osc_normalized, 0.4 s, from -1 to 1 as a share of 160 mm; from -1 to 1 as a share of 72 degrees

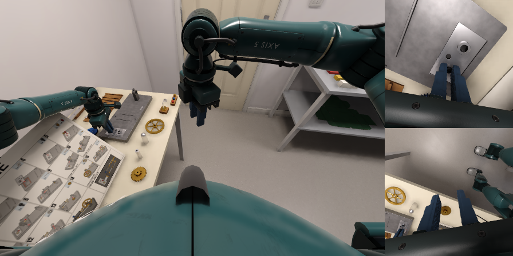R 395 -13 293, -1 1 -100, -88 -47 1, 28. L 561 403 36, 0 0 -100, -99 -12 0, 8. Base. Head 0 50. Camera 106 0 592, 64 0 -77, 0 -100 0

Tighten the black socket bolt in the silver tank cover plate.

[0.000, 0.000, 0.000, 0.000, 0.000, 0.000, 0.50, 0.000, 0.000, 0.000, -0.001, 0.000, -0.028, 0.58, 0.000, 0.000, 0.000, 0.000, 0.000]
